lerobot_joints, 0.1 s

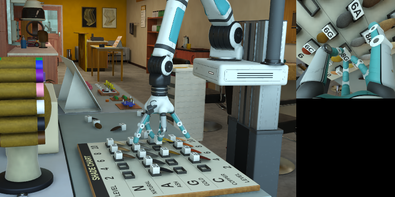R joints -37 37 123 -1 21 121, 399 253 66, 0 -1 -100, 11 -99 1, 27, tips 0 -22 145, 89 -29 145, 12 18 146, -12 18 145, -100 -33 140. Torso joints 835. Base. Camera 684 1479 433, -19 -96 -18, -98 19 2
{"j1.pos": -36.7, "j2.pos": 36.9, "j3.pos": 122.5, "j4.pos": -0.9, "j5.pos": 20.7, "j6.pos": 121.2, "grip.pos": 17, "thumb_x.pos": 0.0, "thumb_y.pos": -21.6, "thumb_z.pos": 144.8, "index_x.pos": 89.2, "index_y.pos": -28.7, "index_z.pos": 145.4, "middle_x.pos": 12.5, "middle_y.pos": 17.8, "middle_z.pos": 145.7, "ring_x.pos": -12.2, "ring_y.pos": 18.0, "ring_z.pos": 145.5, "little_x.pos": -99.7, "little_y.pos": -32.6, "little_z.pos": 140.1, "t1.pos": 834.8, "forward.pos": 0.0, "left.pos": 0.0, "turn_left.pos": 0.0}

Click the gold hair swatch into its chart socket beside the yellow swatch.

{"j1.pos": -36.8, "j2.pos": 38.0, "j3.pos": 122.0, "j4.pos": 0.1, "j5.pos": 20.1, "j6.pos": 121.3, "grip.pos": 8, "thumb_x.pos": 0.0, "thumb_y.pos": 0.9, "thumb_z.pos": 131.3, "index_x.pos": 87.7, "index_y.pos": -28.7, "index_z.pos": 145.4, "middle_x.pos": 1.0, "middle_y.pos": -1.2, "middle_z.pos": 133.2, "ring_x.pos": -1.7, "ring_y.pos": -1.0, "ring_z.pos": 133.0, "little_x.pos": -100.3, "little_y.pos": -32.8, "little_z.pos": 139.9, "t1.pos": 834.8, "forward.pos": 0.0, "left.pos": 0.0, "turn_left.pos": 0.0}
